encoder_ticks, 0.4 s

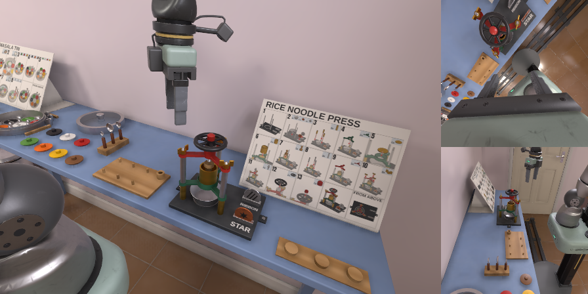R joints 19 -18 0 126 0 72 25, 299 -84 321, 0 0 -100, -69 -72 0, 70. Torso joints 517. Base. Camera -44 -321 490, 80 31 -51, 41 -91 9
2259,1845,2053,3482,2050,2867,2337,70,517,0,0,2048

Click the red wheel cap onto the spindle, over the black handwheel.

done
